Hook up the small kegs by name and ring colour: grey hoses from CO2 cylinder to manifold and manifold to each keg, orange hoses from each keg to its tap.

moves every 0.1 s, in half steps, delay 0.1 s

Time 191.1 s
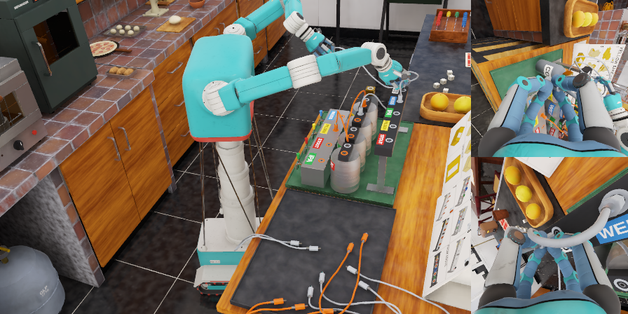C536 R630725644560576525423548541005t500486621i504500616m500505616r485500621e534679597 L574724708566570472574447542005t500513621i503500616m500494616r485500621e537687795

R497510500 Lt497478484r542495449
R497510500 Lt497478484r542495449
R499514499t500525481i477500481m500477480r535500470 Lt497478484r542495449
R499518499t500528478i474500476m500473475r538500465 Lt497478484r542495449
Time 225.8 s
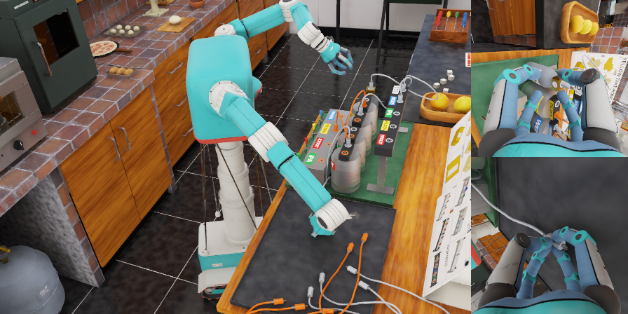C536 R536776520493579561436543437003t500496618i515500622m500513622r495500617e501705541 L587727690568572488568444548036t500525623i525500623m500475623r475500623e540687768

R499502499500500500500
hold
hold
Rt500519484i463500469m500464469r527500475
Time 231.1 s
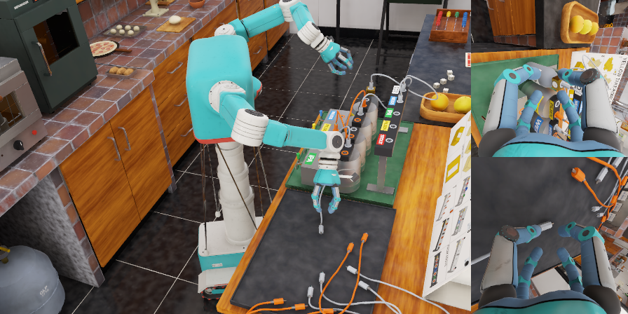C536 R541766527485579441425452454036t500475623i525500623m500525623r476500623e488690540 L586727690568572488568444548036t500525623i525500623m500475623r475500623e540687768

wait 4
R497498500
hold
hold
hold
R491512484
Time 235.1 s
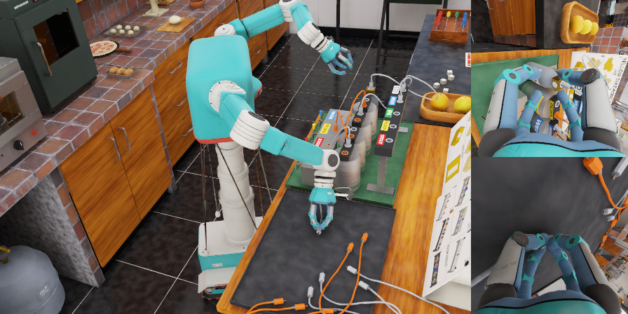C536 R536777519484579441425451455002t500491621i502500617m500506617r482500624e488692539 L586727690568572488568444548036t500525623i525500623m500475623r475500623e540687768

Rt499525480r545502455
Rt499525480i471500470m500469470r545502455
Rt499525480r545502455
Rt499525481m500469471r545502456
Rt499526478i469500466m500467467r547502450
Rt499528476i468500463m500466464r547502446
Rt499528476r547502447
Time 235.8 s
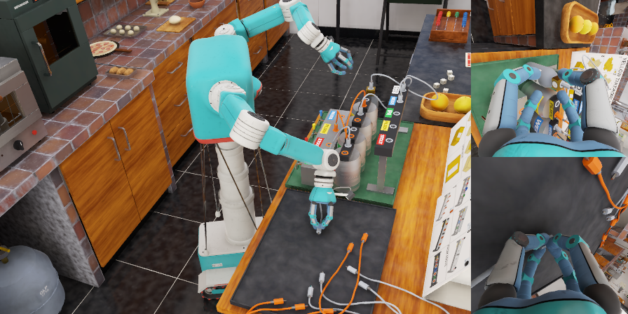C536 R536777519484579441425452455002t500491621i502500617m500506617r483500624e488692539 L586727690568572488568444548036t500525623i525500623m500475623r475500623e540687768

Rt499528476r547502447
Rt499528476r547502447
Rt499528476r547502447
Rt498528476r547502446
Rt499522483i473500474m500471474r542502463
Rt500508495i489500492m500488493r518501491
R499496499t500499500i501500500m500500501r499500500
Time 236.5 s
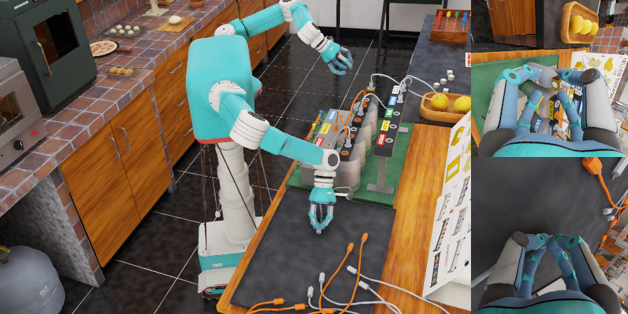C536 R536777519484579441425452455002t500491621i502500617m500506618r482500624e488692539 L586727690568572488568444548036t500525623i525500623m500475623r475500623e540687768

R500494500t500498500i502500500m500501500r498500500
R500492500t500497500i503500500m500502499r498500499
R500492500t500497499i504500500m500502498r498500499
R499492499t500489501i515500504m500510502r494500499
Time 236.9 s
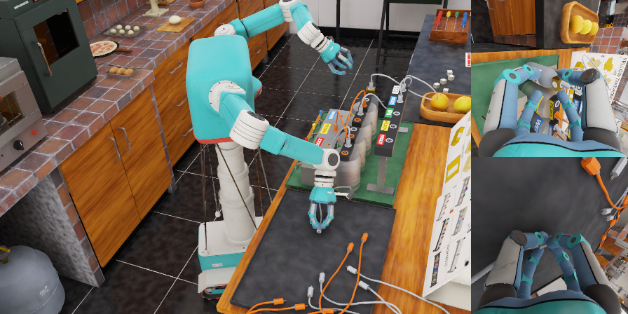C536 R537776519484579441425452455009t500488622i504500617m500510619r478500625e488692539 L586727690568572488568444548036t500525623i525500623m500475623r475500623e540687768

R499486499t500487501i517500504m500511503r494500498
R500478503t500490502i515500505m500511504r497500499
R507468517t500496501i510500503r500500499
R515462532m500505502
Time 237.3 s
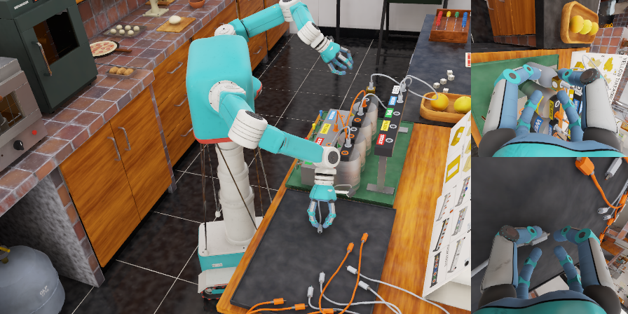C536 R537773520484579441425452455033t500475623i520500622m500521622r474500623e486691539 L586727690568572488568444548036t500525623i525500623m500475623r475500623e540687768

R518464537r502500500
R515470535i502500500
R508482521m500501500
Ri501500500
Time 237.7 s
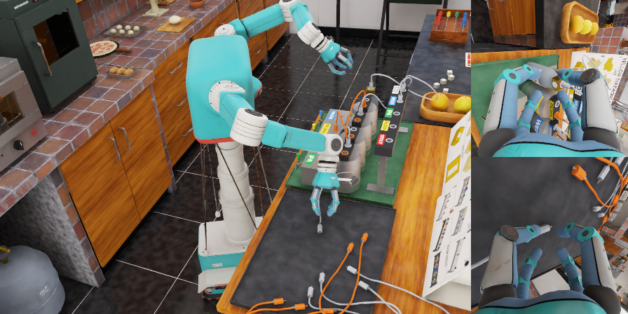C536 R540766527485579441425452455036t500475623i524500623m500524623r475500623e488690540 L587727690568572488568444548036t500525623i525500623m500475623r475500623e540687768

hold
hold
R488512487
R479528473501502499500
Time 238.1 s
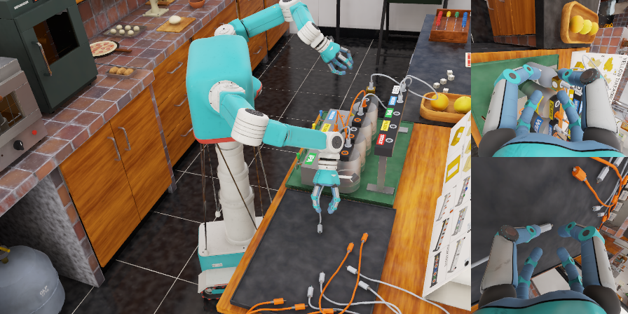C536 R540767526484579441425452455036t500475623i524500623m500525623r476500623e488690540 L587727690568572488568444548036t500525623i525500623m500475623r475500623e540687768

R473538468501504499500
R474538469500504497500
R483530480
R493520493
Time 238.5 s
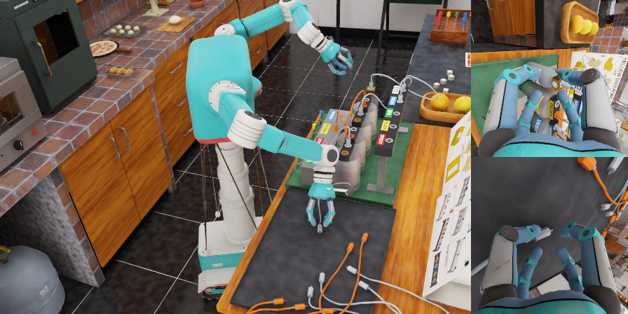C536 R535775520484580442423453456036t500475623i524500623m500525623r476500623e486691539 L586727690568572488568444548036t500525623i525500623m500475623r475500623e540687768

R497510500
hold
hold
R494504500501500501500t500503501i496500500m500496500r503500500
R494506500t500511501i489500500m500488500r511500500
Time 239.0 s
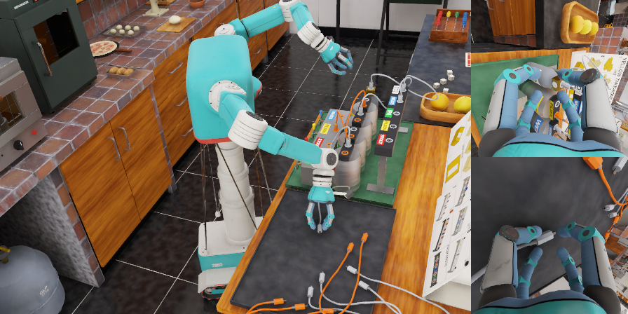C536 R536776520485580442423453456035t500477622i524500623m500525623r476500623e487692539 L586727690568572488568444548036t500525623i525500623m500475623r475500623e540687768

R494508500i489500500m500488500r511500500
R496506499t500507500i489500500m500489500r512500500
R496504499t500498500i495500500r500500499
Rt500502499i499500499m500498499r504500498
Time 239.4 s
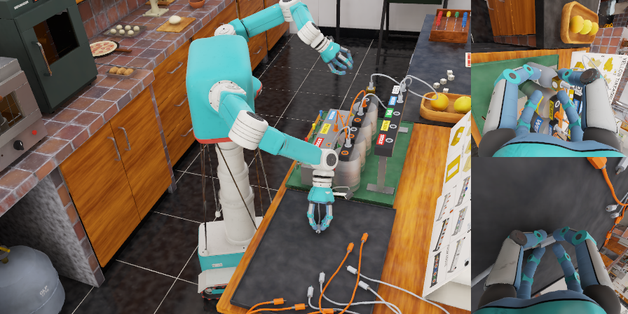C536 R535777521485580442423453456015t500485624i515500623m500514624r482500624e487692539 L586727690568572488568444548036t500525623i525500623m500475623r475500623e540687768

Rt500516492i482500488m500481487r523500487
Rt500527482i467500472m500467471r538500472
Rt500534471i463500459m500462457r545500455
Ri469500468m500464462r544500456
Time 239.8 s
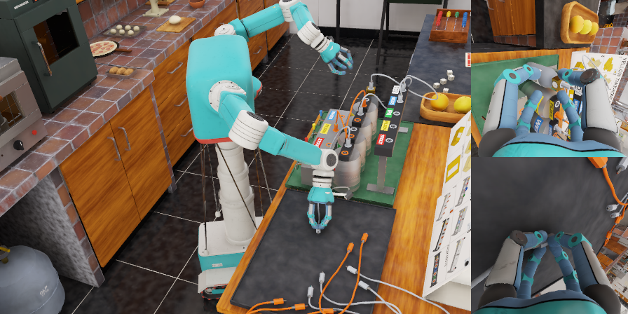C536 R535777521484580442423453456006t500487623i504500617m500507620r484500623e487692539 L586727690568572487568444548036t500525623i525500623m500475623r475500623e540687768

Rt500532473m500467467r543500457
Rm500466465
Rt500531473i470500468r544500456
hold
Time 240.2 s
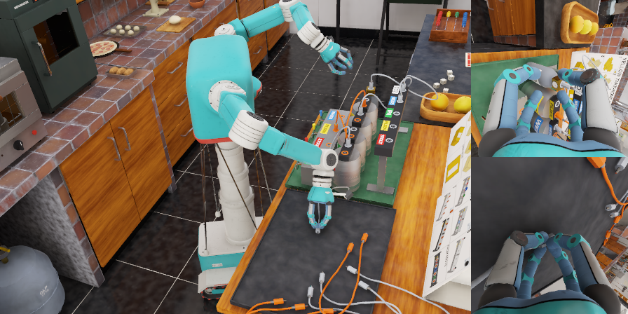C536 R535777521484580442423453456005t500488622i503500617m500506618r484500623e487692539 L586727690568572488568444548036t500525623i525500623m500475623r475500623e540687768

Rt500532472i470500467m500465463r544500454
Rt500532471i469500465m500464462r545500452
hold
hold
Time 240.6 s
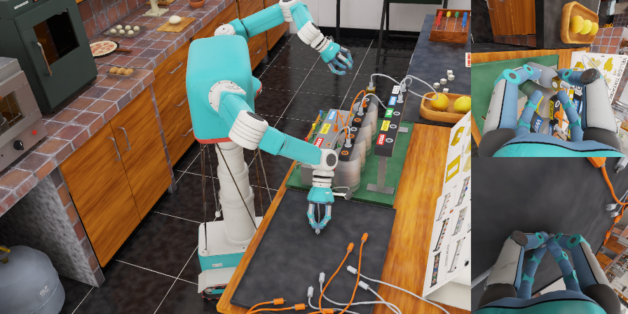C536 R535777520484580442423453456004t500488622i503500617m500506618r484500623e487692539 L586727690568572488568444548036t500525623i525500623m500475623r475500623e540687768

R497480503
R496452504
R496422507t500529474r546500450
R497402513500500497500
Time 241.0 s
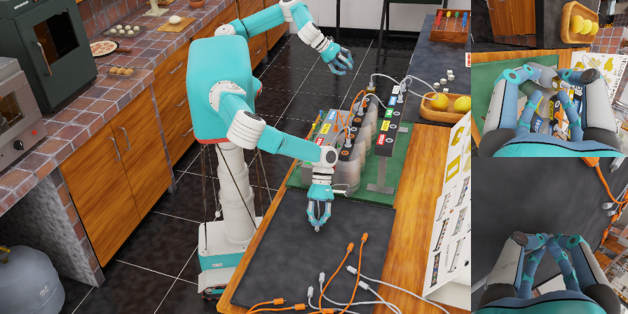C536 R535773521484580442424453456002t500490621i502500617m500506618r483500624e484691539 L587727689568572488568444548036t500525623i525500623m500475623r475500623e540687768

R503394518499504492500
R510396522500508484500
R526412531501516472500
R541430539503522460500
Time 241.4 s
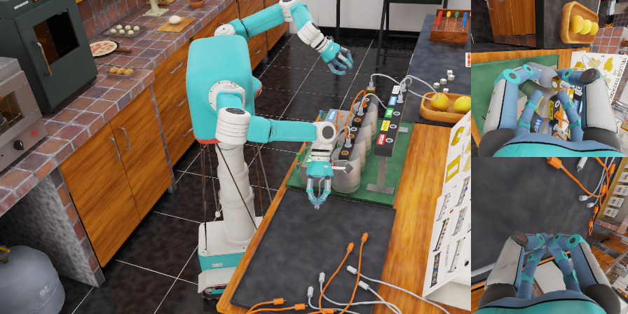C536 R536749526489581443418461459002t500490621i502500617m500506618r483500624e475686539 L586727690568572488568444548036t500525623i525500623m500475623r475500623e540687768

R546442541504526456500
R546446541506526454500
R546446541510526453500
R548444540511526454500
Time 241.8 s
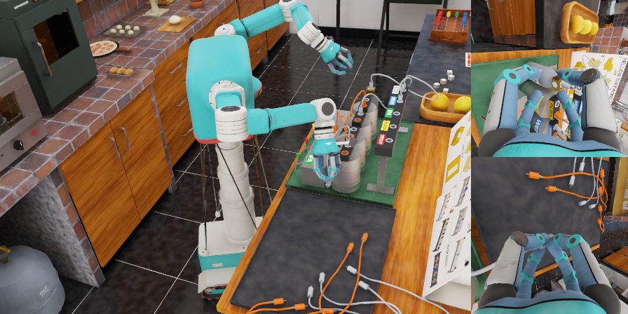C536 R547736535507584447403493476002t500490621i502500617m500506618r483500624e476685539 L587727690568572488568444548036t500525623i525500623m500475623r475500623e540687768

R548444540514526457500
R548446540517526456500t499529475r546501449
R546448541520526456500
R545452540522526458500
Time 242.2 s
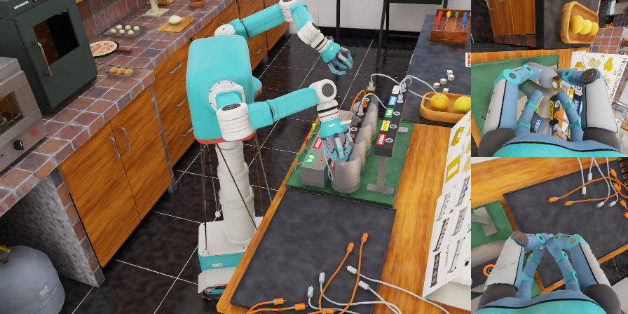C536 R558725544526585453404528497002t500490621i502500617m500506618r483500624e479684540 L587727690568572488568444548036t500525623i525500623m500475623r475500623e540687768

R546458541523526459500
R546460541525526460500t499529476r546501449
R548462540526526462500t499529476r546501448
R546462538527524460500t499529476r546501448e513488506
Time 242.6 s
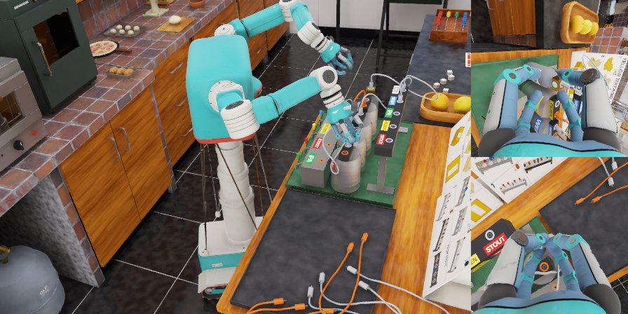C536 R569716553543582461419554522002t500490621i502500617m500506618r483500624e484683541 L586727690568572488568444548036t500525623i525500623m500475623r475500623e540687768

R546464541532522461500t499529476r546501448
R545466543533522463500t500530472r546500451
R545478540535522467500
R546486538538522467500
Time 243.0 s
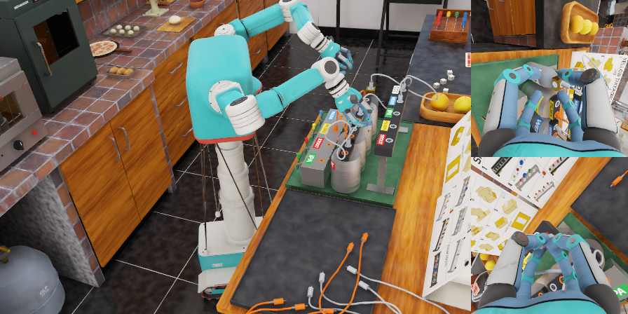C536 R580709562560575471442565549002t500491621i502500617m500506618r483500624e488681543 L586727690568572488568444548036t500525623i525500623m500475623r475500623e540687768

R548494540538520467500
R546506538537518471500
R538536526527512479500
R528562511516508488500
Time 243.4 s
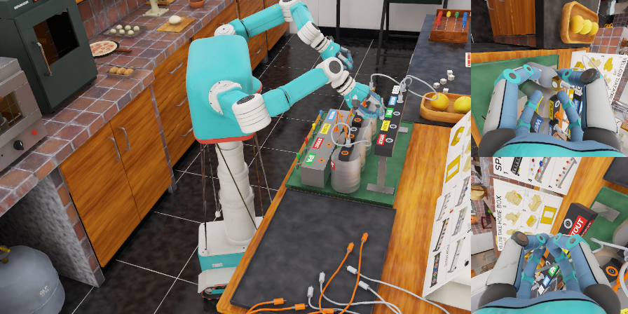C536 R592709571573566481465559573002t500491621i502500617m500506618r483500624e492681543 L586727690568572488568444548036t500525623i525500623m500475623r475500623e540687768

R516562503508504494500
R508544499
R503522500
hold
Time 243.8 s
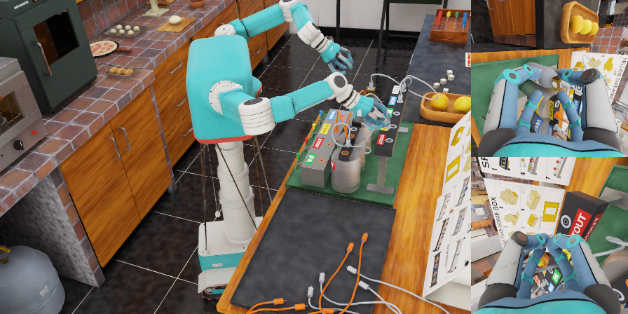C536 R595721571575564482470556577002t500491621i502500617m500506618r483500624e494684543 L586727690568572488568444548036t500525623i525500623m500475623r475500623e540687768

hold
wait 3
R496496499
hold
hold
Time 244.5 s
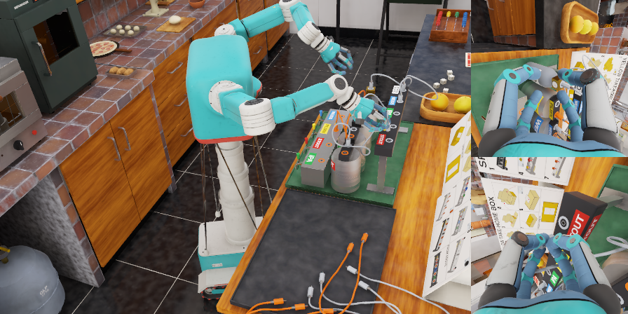C536 R595722571575564482470557577002t500491621i502500617m500506618r483500624e494684543 L587727690568572488568444548036t500525623i525500623m500475623r475500623e540687768

R500496500
hold
R500498497500500503500
R503506487498500517500
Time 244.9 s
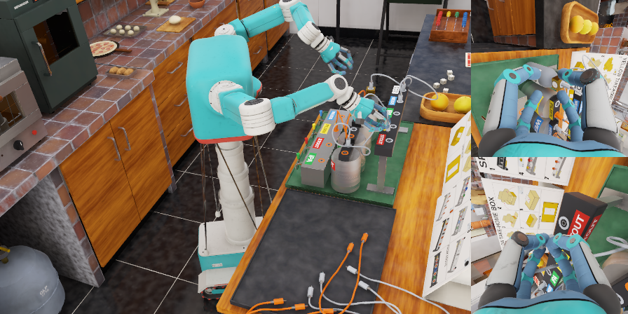C536 R595722571574565482469556577002t500491621i502500617m500506618r483500624e494684543 L586727690568572488568444548036t500525623i525500623m500475623r475500623e540687768

R508514475497502527500
R507514483498502520500
R502512491
R497510497
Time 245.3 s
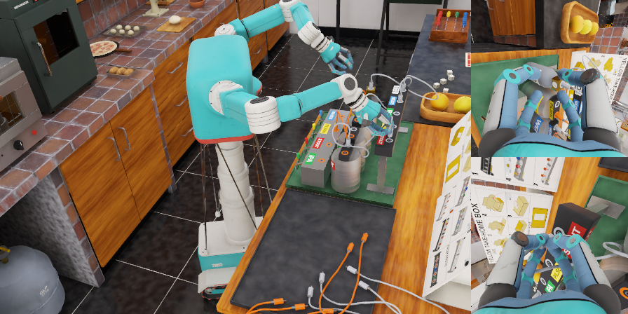C536 R597725568564574481462552576002t500491621i502500617m500506618r483500624e498684545 L587727690568572488568444548036t500525623i525500623m500475623r475500623e540687768

R496508499
R497508500
R499510499
R499514499
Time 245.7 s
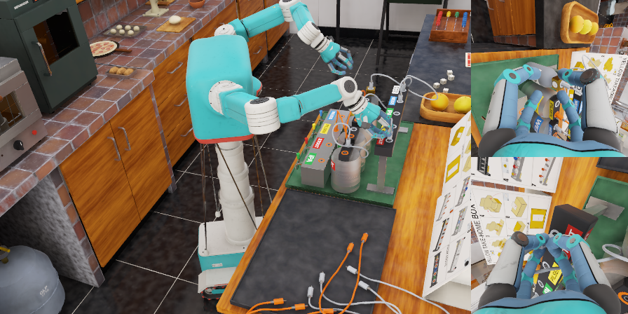C536 R597727567565574481463553576002t500491621i502500617m500506618r483500624e498684545 L586727690568572488568444548036t500525623i525500623m500475623r475500623e540687768

R499516499
hold
hold
R500520497
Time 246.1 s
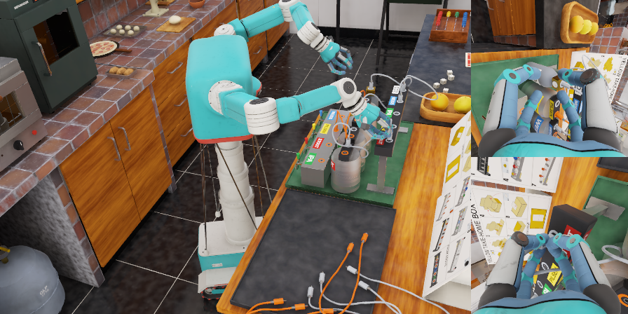C536 R596727567566573481463553576002t500491621i502500617m500506618r483500624e498684544 L586727690568572488568444548036t500525623i525500623m500475623r475500623e540687768

R500526497
R500530497
R503534497
R504536496
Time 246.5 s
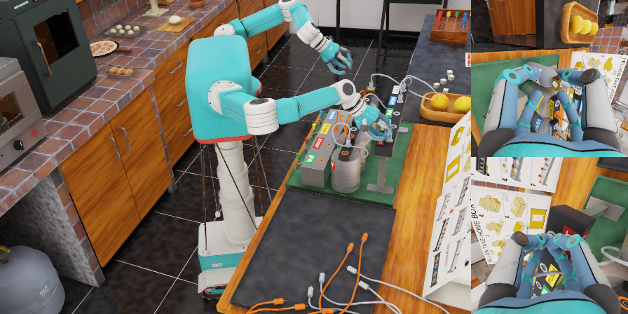C536 R596729567566572481464554576002t500491621i502500617m500506618r483500624e498685544 L586727690568572487568444548036t500525623i525500623m500475623r475500623e540687768

R503538497
hold
R503534497
R503522497e509496505
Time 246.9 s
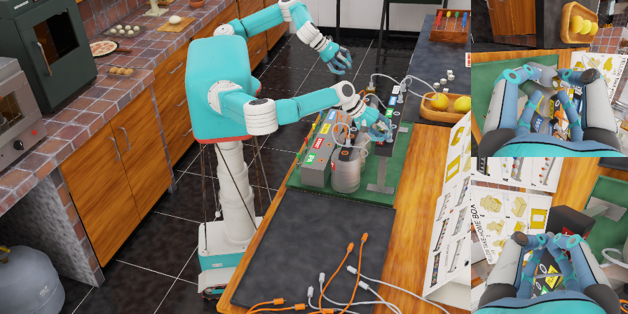C536 R596729567567571481464554576002t500491621i502500617m500506618r483500623e498685544 L586727690568572487567444548036t500525623i525500623m500475623r475500623e540687768

R501508499
R501498501
R500492500
R500492500
